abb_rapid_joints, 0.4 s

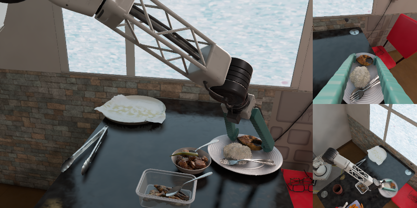R joints 23 38 87 55 35 -84, 1170 -254 792, 64 24 -73, 35 -94 -1, 97. Torso joints 192. Camera 391 -792 1324, 52 75 -41, 83 -56 1
MoveAbsJ [22.6,37.7,86.8,55.3,34.8,-83.8], vmax, fine, tool0;
g_MoveTo 96.7;
Set_torso [191.5];

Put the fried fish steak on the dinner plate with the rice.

MoveAbsJ [22.6,37.7,86.6,55.1,34.9,-83.5], vmax, fine, tool0;
g_MoveTo 111.8;
